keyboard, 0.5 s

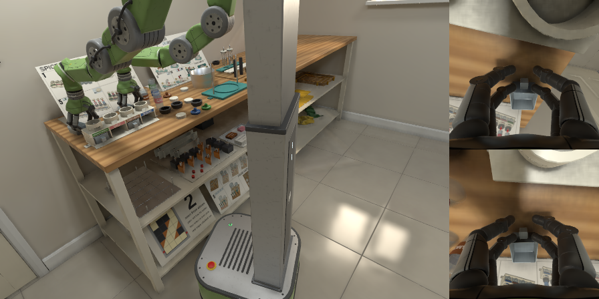R -488 452 1157, -8 100 6, -61 0 -79, 27, tips 18 -22 147, 18 21 147, -18 21 146, -18 -22 146. L -640 453 982, -17 98 11, -51 0 -86, 27, tips 19 21 146, 18 -21 147, -18 -21 146, -18 21 146. Base. Camera 1333, -5 53 85, 100 9 0

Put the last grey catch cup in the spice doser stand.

R> d1 f7 L> f7
